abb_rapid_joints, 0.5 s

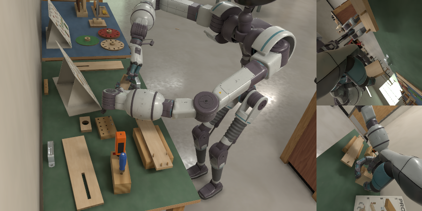R joints 112 69 -97 122 -100 39 160, 650 -205 1040, 35 -4 -93, 33 94 8, 44, tips 21 26 153, 29 89 155, 6 90 154. L joints 88 9 -73 54 138 -100 161, 679 -194 984, -31 -95 -8, 90 -32 31, 50, tips 22 -22 153, 30 -91 155, 6 -93 154. Torso joints 488. Base. Camera 1323 1001 1888, -48 -64 -60, -85 51 13
T_ROB_R: MoveAbsJ [112.3,68.8,-97.0,122.3,-99.8,38.8,159.9], vmax, fine, tool0;
T_ROB_R: g_MoveTo 43.8;
T_ROB_R: Set_thumb [21.3,25.5,153.2];
T_ROB_R: Set_index [29.4,89.5,155.0];
T_ROB_R: Set_middle [6.1,89.9,154.3];
T_ROB_L: MoveAbsJ [87.7,8.8,-73.1,53.7,137.6,-100.5,160.9], vmax, fine, tool0;
T_ROB_L: g_MoveTo 49.8;
T_ROB_L: Set_thumb [21.7,-21.9,153.4];
T_ROB_L: Set_index [30.2,-91.4,154.7];
T_ROB_L: Set_middle [5.6,-92.9,154.4];
Set_torso [488.2];
Set_base [0.0,0.0,0.0];

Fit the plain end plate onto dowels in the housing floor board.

T_ROB_R: MoveAbsJ [112.7,68.5,-98.6,121.8,-100.4,37.5,159.9], vmax, fine, tool0;
T_ROB_R: g_MoveTo 43.5;
T_ROB_R: Set_thumb [21.1,25.2,153.4];
T_ROB_R: Set_index [29.4,89.7,155.0];
T_ROB_R: Set_middle [6.0,89.7,154.0];
T_ROB_L: g_MoveTo 35.3;
T_ROB_L: Set_thumb [23.4,-46.3,149.0];
T_ROB_L: Set_index [29.8,-75.6,151.6];
T_ROB_L: Set_middle [6.6,-82.9,152.4];
Set_base [0.1,-0.1,0.0];
